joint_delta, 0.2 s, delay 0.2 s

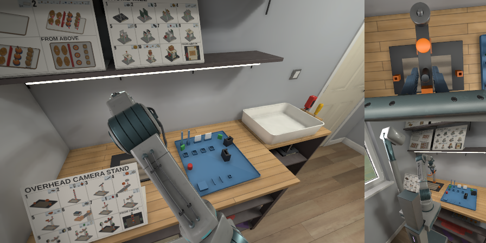R joints -38 40 -28 74 16 56 11, 679 216 266, 26 0 -97, -2 -100 0, 27. Torso joints 608. Base. Camera 7 124 775, 77 -24 -59, -30 -96 0

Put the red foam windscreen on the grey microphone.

R490458476502483535539500 B500500500
